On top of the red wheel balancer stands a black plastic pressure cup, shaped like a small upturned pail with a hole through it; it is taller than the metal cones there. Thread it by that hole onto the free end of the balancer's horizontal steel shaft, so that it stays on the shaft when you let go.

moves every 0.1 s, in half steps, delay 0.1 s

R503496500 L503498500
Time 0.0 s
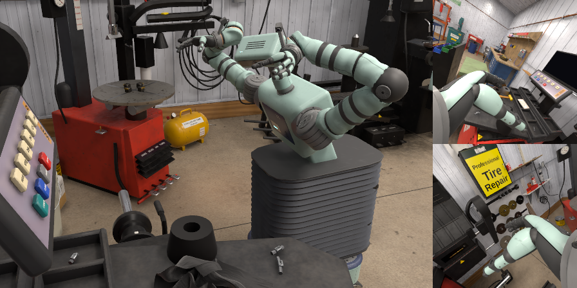C524 R475571638452530418414504551081t513490603i518589604m503590605e496593722 L533561515414526456455502589081t513510603i518411604m503411605e617569514

R501500499501498499500
R503514491504494493500
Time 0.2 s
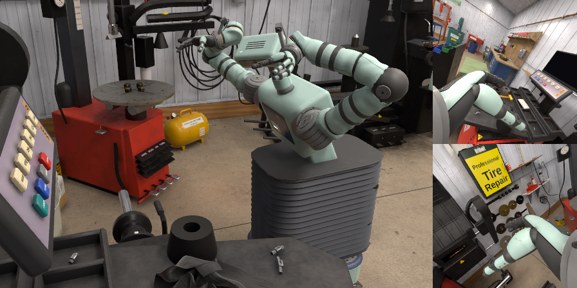C524 R475571638452531418414504551081t513490603i518589604m503590605e496593722 L533561515414526456455502589081t513510603i518411604m503411605e617569514

R504536479507488482500e493506496
R507558465510482470500e490506493
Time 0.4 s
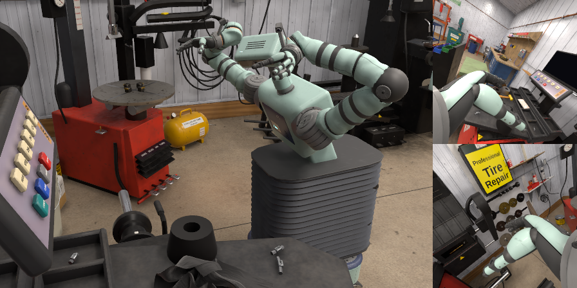C524 R475574636456534417413507549081t513490603i518589604m503590605e495594722 L533561515414526456455502589081t513510603i518411604m503411605e617569514

R515580456512474456500e486512492
R529596450514466443500e486514492
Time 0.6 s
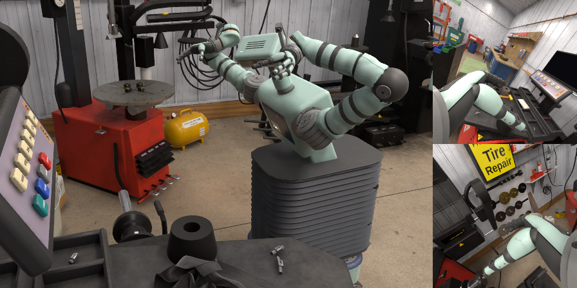C524 R476582632468543415411517542081t513490603i518589604m503590605e495594721 L533561515414526456455502589081t513510603i518411604m503411605e617569514

R548604449511462432500e484518493
R568602452507462419500e480524492
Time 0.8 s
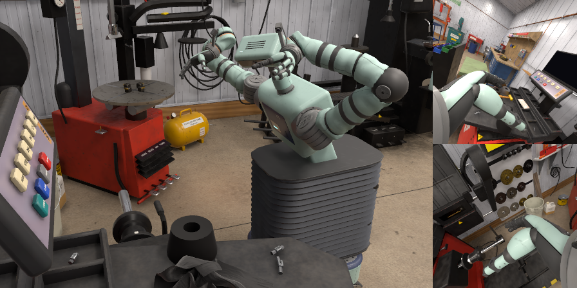C524 R480594626490552415412536532081t513490603i518589604m503590605e493595721 L533561515414526456455502589081t513510603i518411604m503411605e617569514

R582590457501464408500e480528489
R590570463497470401500e482530490
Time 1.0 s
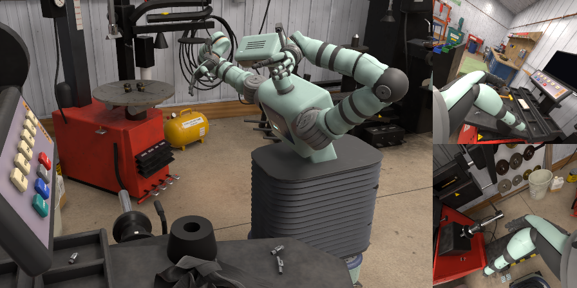C524 R489606621519551416424562521081t513490603i518589604m503590605e491598719 L533561515414526456455502589081t513510603i518411604m503411605e617569514

R590544468494480398500e480528492
R582518471491488398500e484528490
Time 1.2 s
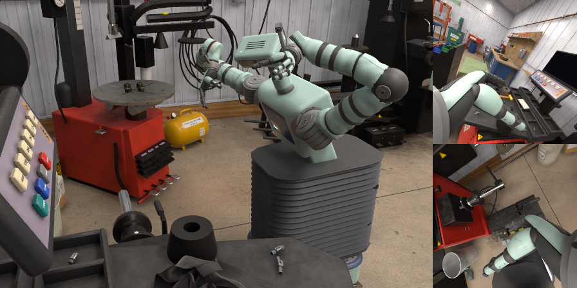C524 R500612617544537418451586513081t513490603i518589604m503590605e489601718 L533561515414526456455502589081t513510603i518411604m503411605e617569514

R565500474491496401500e489526494
R544488476494504410500e490524496
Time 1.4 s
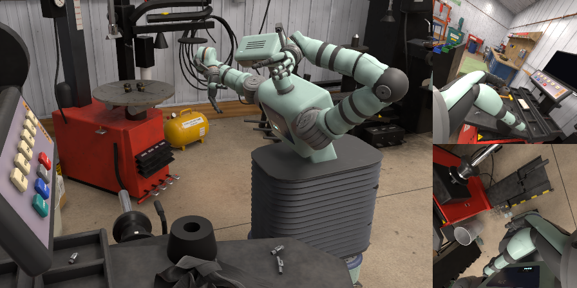C524 R508613613556515419486599509081t513490603i518589604m503590605e487603717 L533561515414526456455502589081t513510603i518411604m503411605e617569514

R527482479497508421500e490524493
R513480482498508436500e489526492
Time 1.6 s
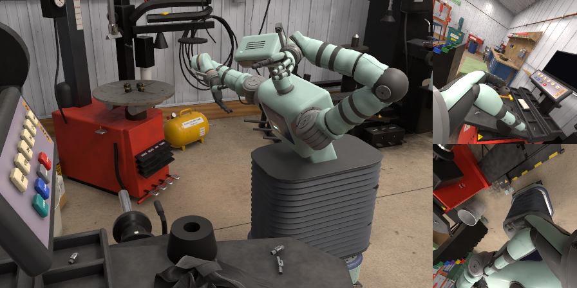C524 R512611611556495417519598507081t513490603i518589604m503590605e487606717 L533561515414526456455502589081t513510603i518411604m503411605e617570514

R504484487498508453500e493520493
R501490493500504472500e496512499
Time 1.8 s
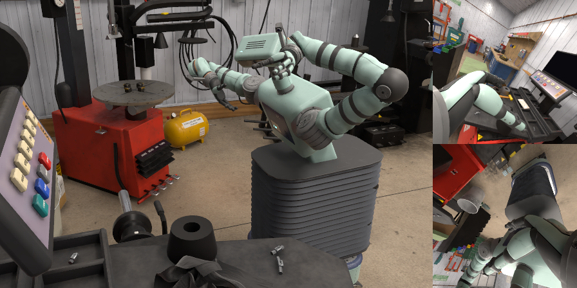C524 R513609609551483416540591505081t513490603i518589604m503590605e486608716 L533561515414526456455502589081t513510603i518411604m503411605e617569514

R500494497500502489500
hold
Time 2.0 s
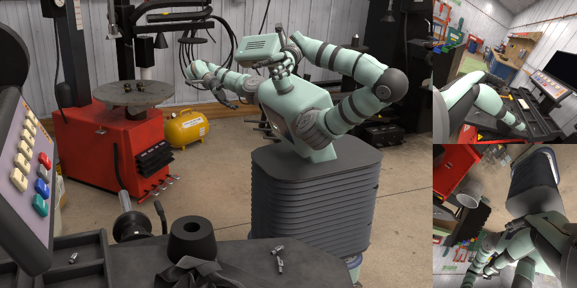C524 R512608608548478415548588505081t513490603i518589604m503590605e485609716 L533561515414526456455502589081t513510603i518411604m503411605e617570514

R503498500500500500500
hold
hold
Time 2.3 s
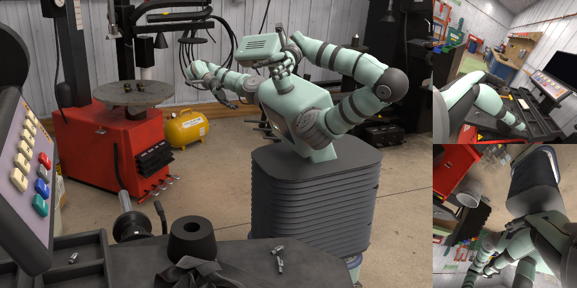C524 R512608608548478415548587504081t513490603i518589604m503590605e485609716 L533561515414526456455502589081t513510603i518411604m503411605e617569514

hold
R504496501
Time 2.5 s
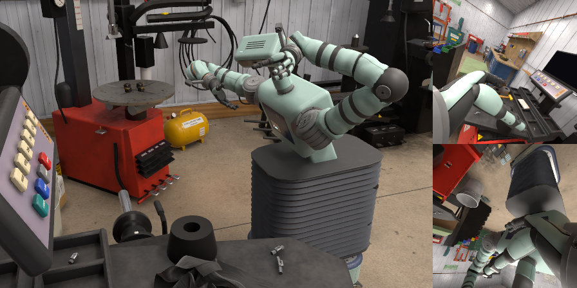C524 R512608608548478415548587505081t513490603i518589604m503590605e485609716 L533561515414526456455502589081t513510603i518411604m503411605e617569514

R504494501
hold
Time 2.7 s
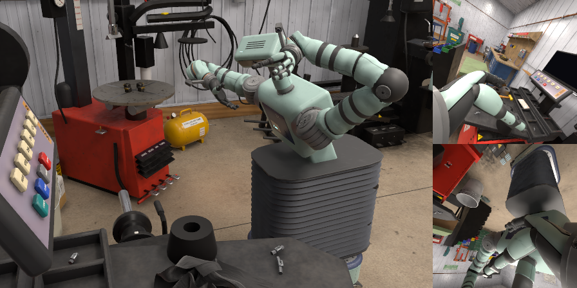C524 R513608608548478415548587505081t513490603i518589604m503590605e485609716 L533561515414526456455502589081t513510603i518411604m503411605e617569514

hold
R499500499500500492500 L494512483501502496500t500499501i500501501m500502500
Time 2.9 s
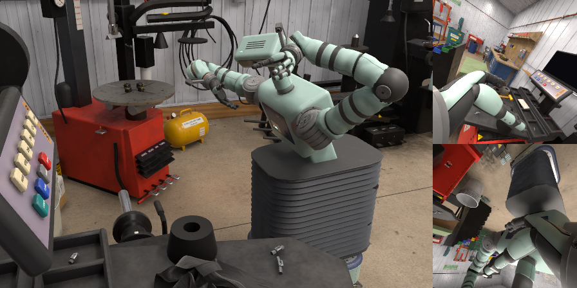C524 R513608608548478415548588505081t513490603i518589604m503590605e485609716 L533561515414526456455502589081t513510603i518411604m503411605e617569514

R494502497503500483500 L486532463503502491500t500493501i500507501m500507500
R490504493504498476500 L477548446503504486500t500489501i500512501m500512500
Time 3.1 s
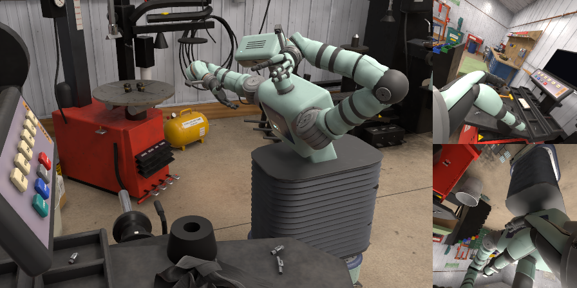C524 R512608608547476415552585505081t513490603i518589604m503590605e485610716 L532563513414529457456503590081t513509604i518412605m503411605e617570513

R487504493505498472500 L474556435504504482500t500486501i500510500m500512500
R487504493505498469500 L471560432506504480500t500487500i500506499m500512500
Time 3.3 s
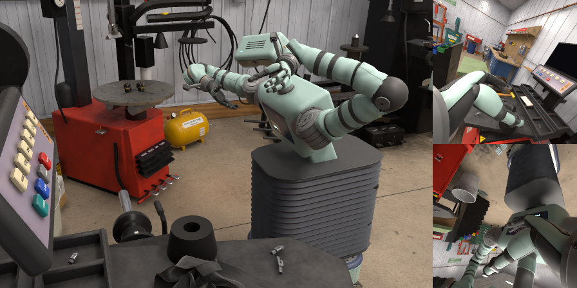C524 R511609607545473415560580507081t513490603i518589604m503590605e484612715 L529569506416534459458504590070t513502604i518421607m503419605e616574508

R489504492505498469500 L473560434507504479500t500490500i500507499m500510500e493532470
R489504492507498467500 L473562434507506479500t500495500i500503500m500505500e496526479
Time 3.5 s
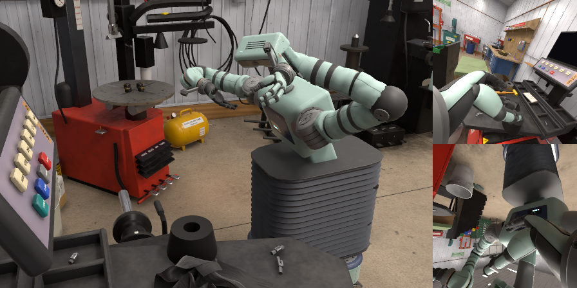C524 R509609606542470414569572509081t513490603i518589604m503590605e483615714 L525577499418542461460505591057t513494605i518424606m503426605e614578504

R487504493507498467500 L473562431507506479500t500497500i500504500m500504500e491524480
R486504492505500469500 L471562432506506477500t500499500i500500499m500501500
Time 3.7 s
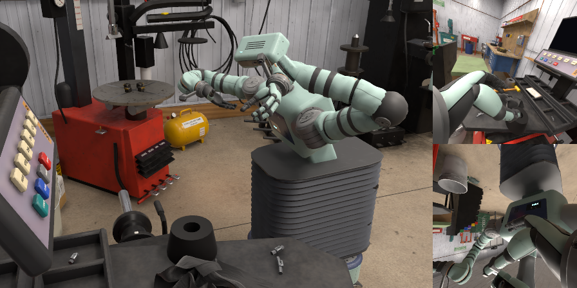C524 R507610605539467414578562511081t513490603i518589604m503590605e482618713 L522584492421549465463506593050t513491605i518428606m504429605e614582501

R486504492505500469500 L471562432506504477500t500492500i500504500m500502500
R486504492507498467500 L470562434506504477500t500499500i500501500m500501500
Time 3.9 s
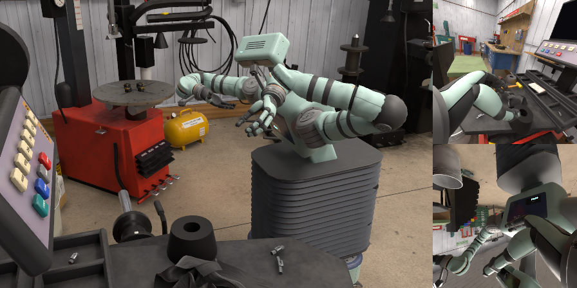C524 R505611604534465413585552512081t513490603i518589604m503590605e481621711 L518592484424557468465507594048t513491605i518429605m504430605e613584500

R484504490507498467500e493524484 L470564434506506477500t500496500i500504501m500502500
R484504490505498469500e494522486 L470564437506506477500t500503500i500501500m500501500
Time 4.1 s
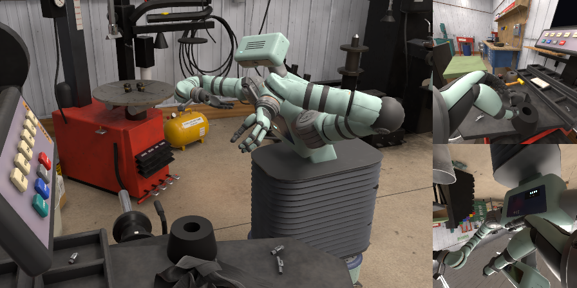C524 R503611603531463412590540515081t513490603i518589604m503590605e480624710 L515599477429564470468508594044t513487605i518430605m504431605e611585498

R486504492505498469500 L470564437507504479500m500499500
R484504490505498469500 L467566437506504480500m500499500
